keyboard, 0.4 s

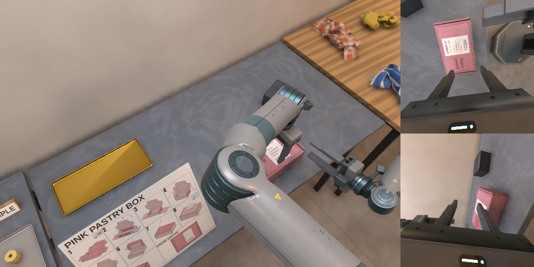R 379 892 525, -58 18 80, 11 98 -14, 60. L 223 856 503, 0 100 1, 59 1 -81, 80. Base. Camera 1057, -2 83 56, 100 2 0

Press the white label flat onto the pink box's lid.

L> a1 r1
